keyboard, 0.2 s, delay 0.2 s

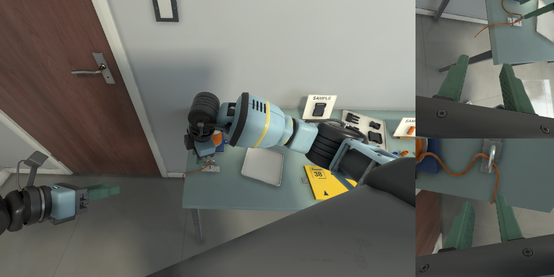R -33 507 342, -12 99 4, 37 8 -93, 27. L -245 430 194, 54 66 52, 84 -43 -33, 40. Base. Head -20 50. Camera 1324, 0 77 64, 100 0 0

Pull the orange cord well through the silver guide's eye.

R> a6 f6 s2 k1 e2 l2
